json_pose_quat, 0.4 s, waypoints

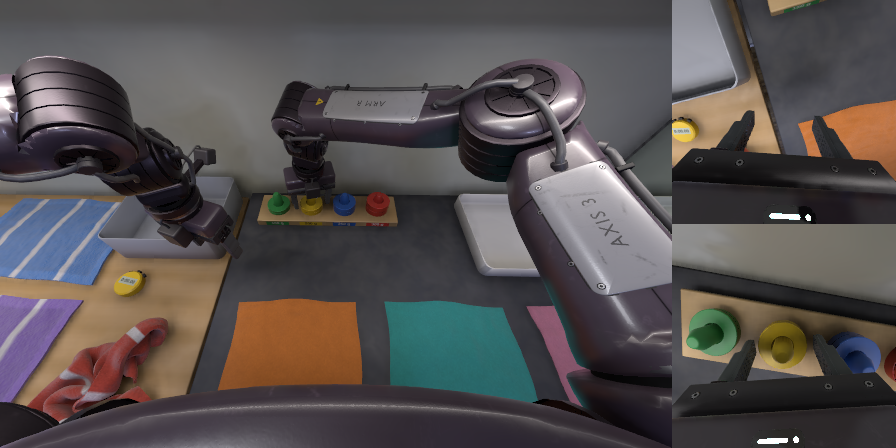R 576 66 46, 17 4 -98, 24 -97 0, 72. L 383 226 131, 9 -3 -100, -34 -94 0, 73. Base. Head 0 52. Camera 131 2 523, 61 0 -79, 0 -100 0
{"right": {"position": [0.576, 0.066, 0.046], "rotation": [0.010, -0.989, -0.121, -0.088], "gripper": 0.072}, "left": {"position": [0.383, 0.226, 0.131], "rotation": [0.007, 0.984, -0.173, 0.045], "gripper": 0.073}, "base": [0.000, 0.000, 0.000], "head": [0.001, 0.909]}

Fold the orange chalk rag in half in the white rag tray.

{"right": {"position": [0.554, 0.066, 0.086], "rotation": [0.011, -0.989, -0.121, -0.088]}, "left": {"position": [0.388, 0.223, 0.130], "rotation": [0.006, 0.974, -0.222, 0.043], "gripper": 0.070}, "head": [-0.001, 0.908]}
